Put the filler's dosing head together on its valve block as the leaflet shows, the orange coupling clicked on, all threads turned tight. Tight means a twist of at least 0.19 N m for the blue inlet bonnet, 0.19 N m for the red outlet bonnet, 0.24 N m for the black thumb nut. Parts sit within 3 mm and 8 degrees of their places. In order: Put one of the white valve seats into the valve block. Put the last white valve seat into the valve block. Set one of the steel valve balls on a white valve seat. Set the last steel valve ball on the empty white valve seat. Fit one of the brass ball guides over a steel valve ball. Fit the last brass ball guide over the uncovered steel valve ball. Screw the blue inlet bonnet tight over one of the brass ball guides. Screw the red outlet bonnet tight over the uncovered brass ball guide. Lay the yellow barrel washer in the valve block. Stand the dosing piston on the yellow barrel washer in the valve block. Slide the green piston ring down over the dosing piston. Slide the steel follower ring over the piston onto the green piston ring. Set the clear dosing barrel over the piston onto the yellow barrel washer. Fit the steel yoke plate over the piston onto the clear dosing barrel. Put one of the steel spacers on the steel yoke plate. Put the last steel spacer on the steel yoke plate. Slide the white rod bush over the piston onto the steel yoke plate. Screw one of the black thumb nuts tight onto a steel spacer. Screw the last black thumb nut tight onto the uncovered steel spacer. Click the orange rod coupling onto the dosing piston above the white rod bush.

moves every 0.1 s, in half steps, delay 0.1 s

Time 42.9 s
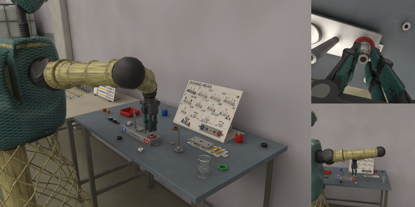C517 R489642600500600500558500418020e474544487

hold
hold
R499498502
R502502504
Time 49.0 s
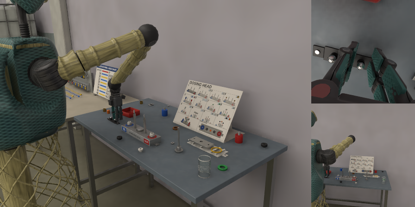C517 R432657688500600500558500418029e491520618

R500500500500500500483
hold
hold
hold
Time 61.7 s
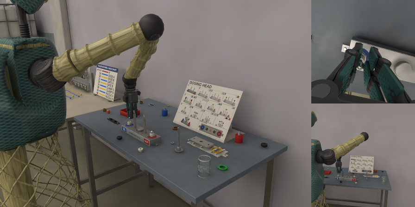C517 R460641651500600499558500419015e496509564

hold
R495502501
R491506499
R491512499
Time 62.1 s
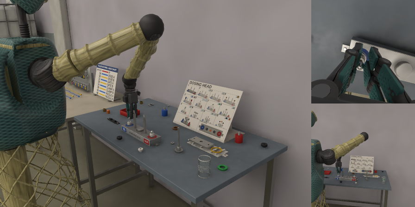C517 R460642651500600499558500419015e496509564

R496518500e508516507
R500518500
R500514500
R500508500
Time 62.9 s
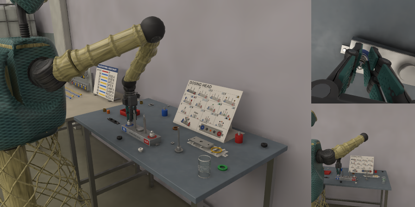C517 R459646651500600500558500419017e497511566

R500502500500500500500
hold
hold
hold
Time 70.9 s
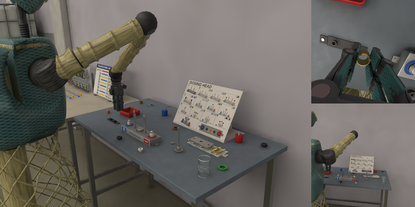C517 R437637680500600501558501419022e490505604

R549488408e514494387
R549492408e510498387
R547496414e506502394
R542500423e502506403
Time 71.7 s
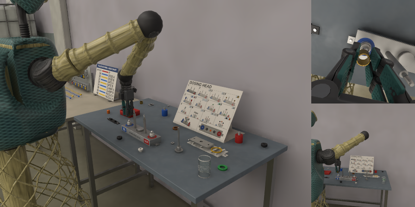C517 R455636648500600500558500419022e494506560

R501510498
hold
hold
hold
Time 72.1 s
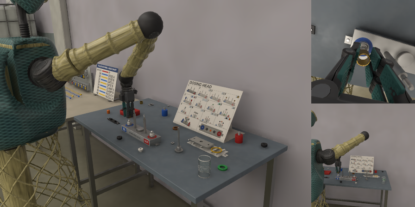C517 R455638648500600500558500419022e494506561

hold
hold
R499500502
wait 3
R499504502
R499508502
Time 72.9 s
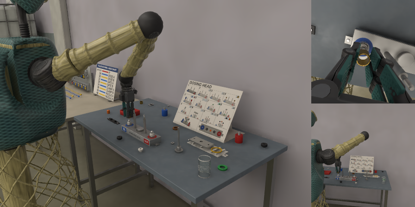C517 R455638648500600500558500419022e495506562

R500516500
R500520500
R500524500
R499522502
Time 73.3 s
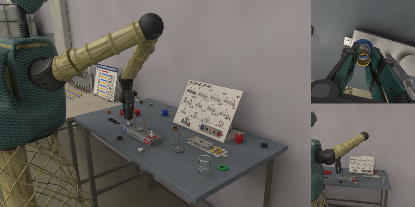C517 R455642648500600500558500419022e495508563

R499518502
R500512500e504512500
R498506499
hold
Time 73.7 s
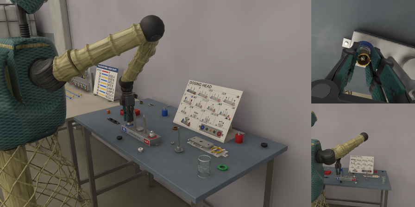C517 R455645648500600500558500419022e496510565

hold
R499500502500498500510
hold
hold
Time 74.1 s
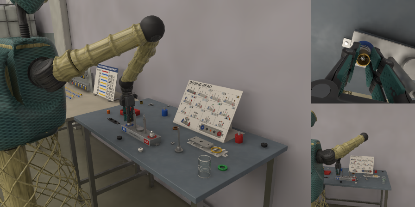C517 R455645648500600500559500419028e496510565

hold
hold
hold
R498486499
R500474500
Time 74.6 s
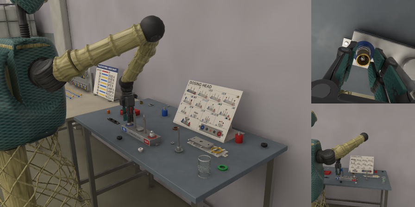C517 R455645648500600500559500419032e496510565

R499464502
R500462507500500500508
R502472524e495488509
R505486545e501498538
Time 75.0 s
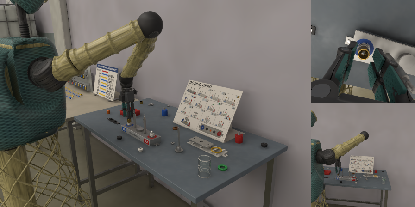C517 R455637650500600500559500419040e494506563

R511496572e502498567
R513496594e501500584
R513496603e499504591
R513494606e497508590
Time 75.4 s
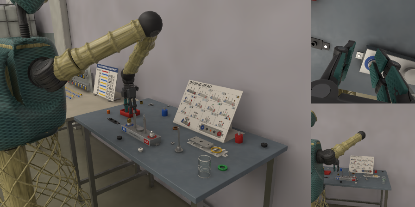C517 R457637666500600499559500419040e494505575

R515498607e496510588
R515500607e492512586
R515504607501502498500e493522585
R514504609
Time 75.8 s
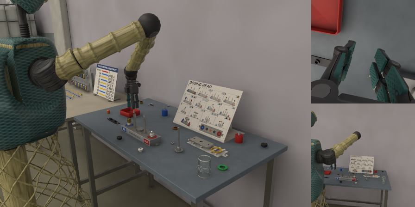C517 R460637691500600499558499419040e493509599

R514506609
R514508604e488530579
R514508604e488536574
R516510605503500499500e484538577
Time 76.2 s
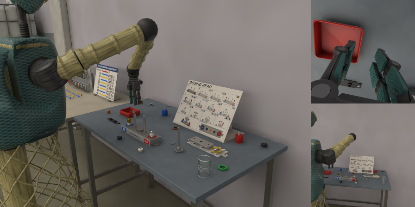C517 R463638715500600499558499418040e489515617

R515508607e479534578
R515508607e476538579
R515508607e472538577
R516510605e470544577
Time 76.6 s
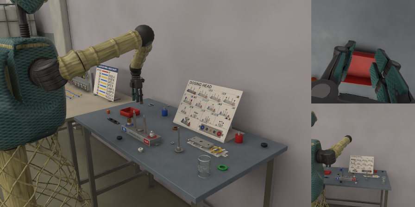C517 R466640738500600499558500418040e484524634

R515510607e466548580
R515514607e461552580
R515518607e456558581
R514520604e450560579
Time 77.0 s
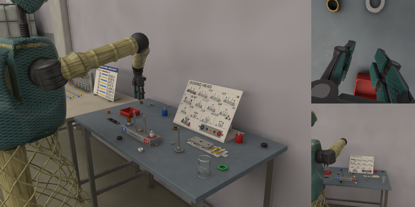C517 R468642758499600499558500418040e478532647

R516520598e446564577
R515518591
R511516574
R509516555
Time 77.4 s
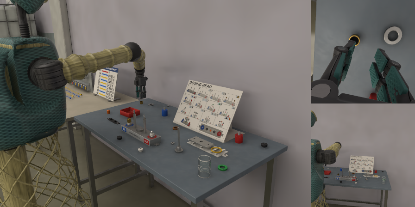C517 R471647780499600499558500418040e463549668

R507516530
R504518512
hold
hold
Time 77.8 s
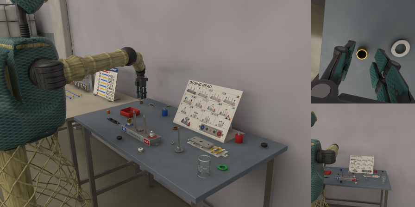C517 R471650785500600499558500418040e459553672

hold
hold
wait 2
R501500498
hold
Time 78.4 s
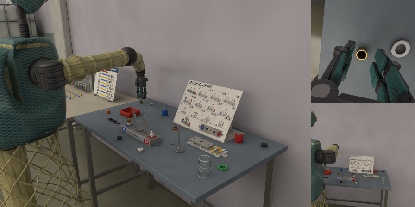C517 R471650785500600500558500418040e459553671

hold
hold
R497508498
R492518498
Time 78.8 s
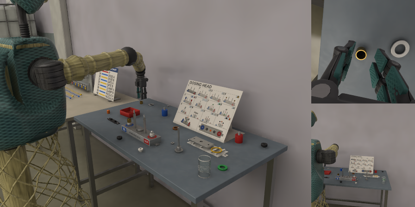C517 R471651784500600500558500418040e459554671

R490530497
R491538499
R496536500e500528500
R498526499
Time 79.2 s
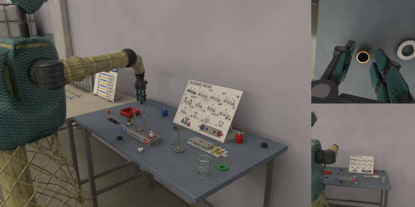C517 R469658784500600500558500418040e458558672

R501512498
hold
hold
R500500500500500500480
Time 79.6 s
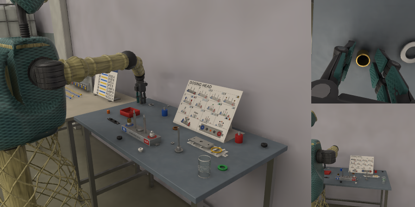C517 R470660784500600500558500418040e458559672

R500500500
hold
hold
hold
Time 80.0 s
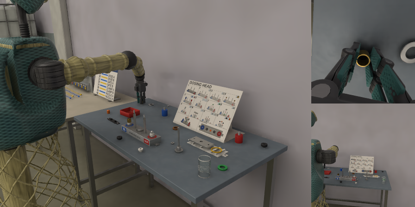C517 R470660784500600500558500418022e458559672

hold
R500498500500500500497
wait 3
R500488500
R499476497
R501470491
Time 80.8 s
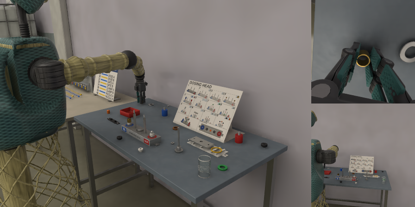C517 R470657784500600500558500418022e459557672

R501472479
R505476454
R507480430
R511478408e567444424
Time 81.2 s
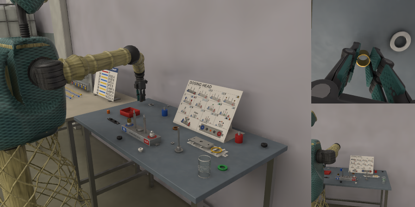C517 R471652775500600500558500418022e467547664

R511476397e567440412
R510476394e560440412
R508476393e552442414
R508476393e546446411
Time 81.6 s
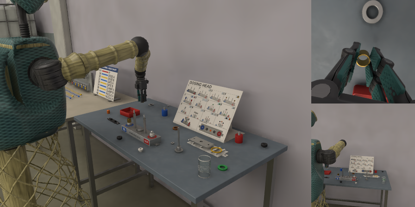C517 R473648755501600501558500418022e477537650

R511476392e542450411
R512476391e538454411
R508476393e533456410
R508476393e530460408
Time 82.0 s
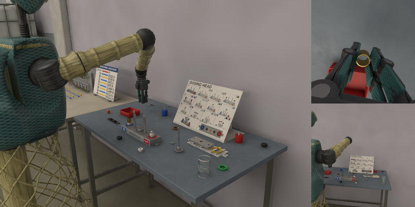C517 R475643732501600501558500418022e487526631

R508476393e526462406
R511476392e523466404
R511476392e518468404
R509478391e515470402
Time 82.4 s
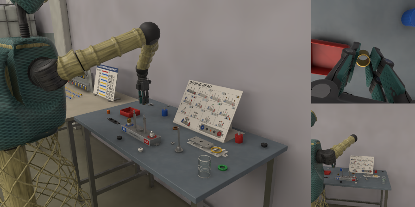C517 R478638710501600501558500418022e493517610

R508476393e511474400
R508476393e508476397
R511476392e504480393
R511476392e501484391
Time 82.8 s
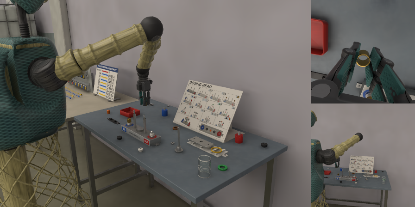C517 R481632684501600501558500418022e496510582

R508476393e497488389
R508476393e493492384
R509478391e488496381
R510478394e483502380
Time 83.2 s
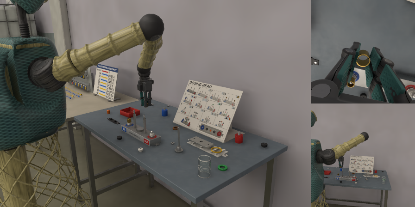C517 R483627661501600501558501418022e495508557

R510476394e478508377
R508476393497498501500e473514374
R508476393e467522373
R508478393e462532370
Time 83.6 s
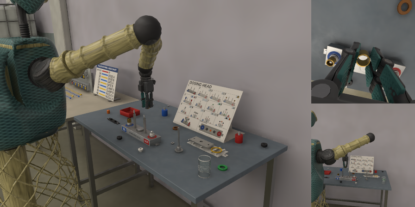C517 R485622641501600501559500419022e491510536

R508478393e456546368
R511482392e450558370
R509490396499500502500e446580372
R508506409e452586394
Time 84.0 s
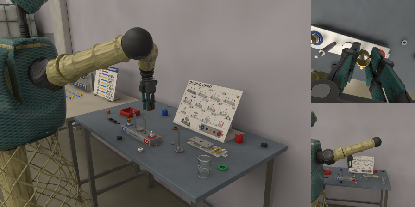C517 R488618618501600501559500419022e482521507

R507524422497500501500e460588420
R505550445e474574450
R504570463
R502574473
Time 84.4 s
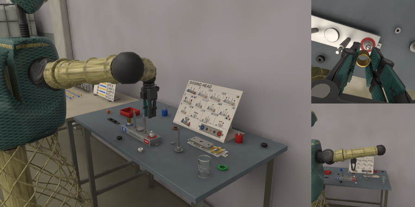C517 R489625603500600501559501419022e474539488

R501564479
R499544490
R499526497
R499510502
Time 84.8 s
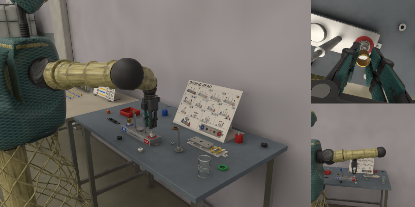C517 R490638600500600500559500419022e473544486

hold
hold
hold
hold
hold
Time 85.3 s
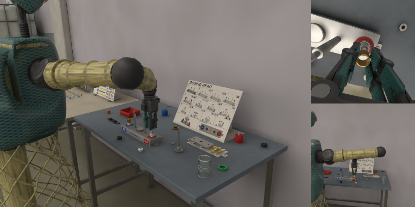C517 R490638600500600500558500419022e473544486

R499498502
R498498503
hold
hold
hold
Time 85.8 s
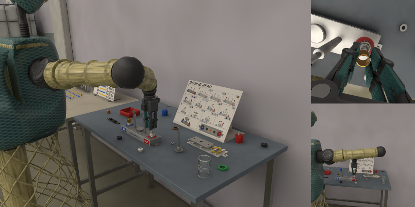C517 R490638600500600500558500419022e474544487

R502502501
R506506501
R506512501
R503518499
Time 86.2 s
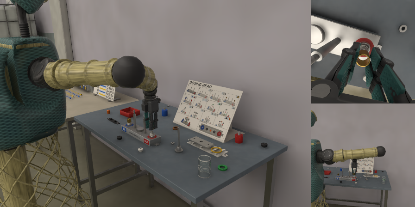C517 R491640600500600500559500419022e474543488

R500524500
R499524502
R499518502
R498512499
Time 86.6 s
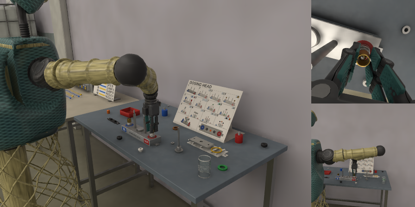C517 R491644600500600500558500419022e476542489

R498506499
hold
R499500502
hold
R499500502500500500509
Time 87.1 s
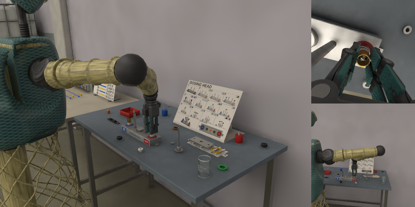C517 R491645600500600500558500419022e476542490

hold
hold
hold
hold
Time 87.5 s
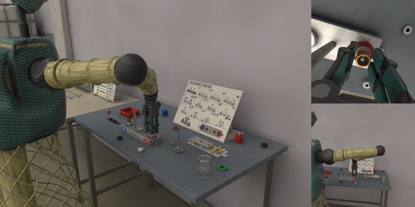C517 R491646600500600500558500419031e476542490

hold
R499486502
R499468502
R497442501
R497420501e479516476
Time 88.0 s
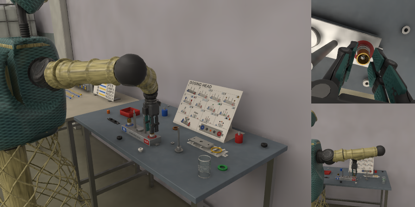C517 R491642600500600500558500419031e475542489

R499412502e482512480
R501414505500498500524e489500491
R504432516499492502500e503474507
R507456527499488502500
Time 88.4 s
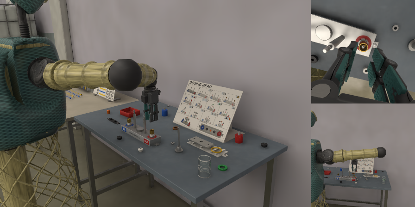C517 R491625601500600501559500419033e471545484

R512480549498478499500
R517494569498468499500
R522502588500460500500
R525506599502454501500e554426616
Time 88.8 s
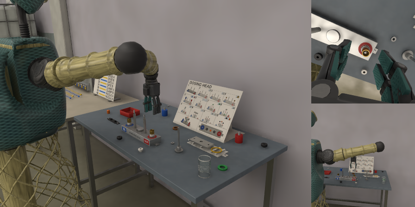C517 R494619613500600499574499432055e480524502

R525508606503450499500e552444623
R526512609503450499500e548458625
R526516609501450498500e544472625
R526518609501450498500e538486619
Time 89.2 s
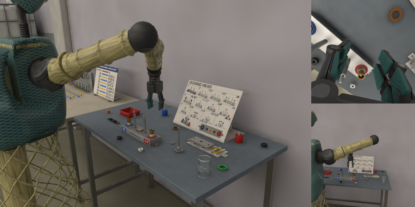C517 R499622635500600499593500463055e491513530

R526518609502448501500e534496614
R527518607502448501500e529504611
R527520607503450499500e525512606
R527520607503450499500e521518604
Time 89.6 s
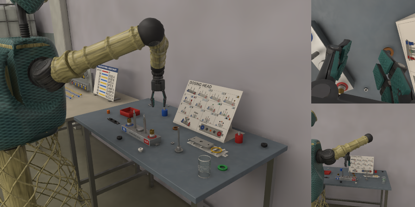C517 R504626658499600499600501501055e497514555

R527518607503450499500e518522602
R527520607503450499500e515526600
R527520607501450498500e511532598
R528520605501450498500
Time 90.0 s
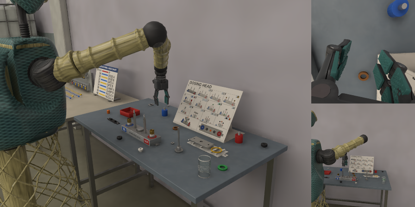C517 R508630679499600499595501533055e499517572

R526520600503452499500
R524522592503456499500
R518520574501464498500e499534564
R514520555501474498500e499532548
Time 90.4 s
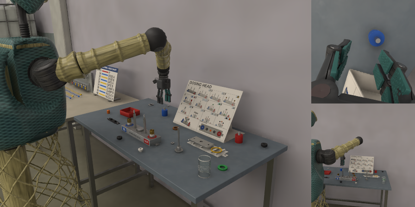C517 R513635702499600499575501566055e499527596

R509520531501484498500
R506518513
R502510504503498499500
hold
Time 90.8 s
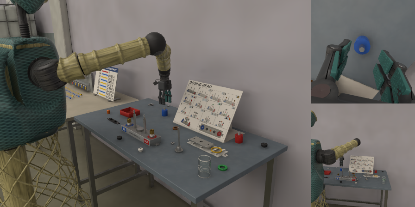C517 R515639708500600499568501573055e499530601

hold
hold
hold
hold
R501500498
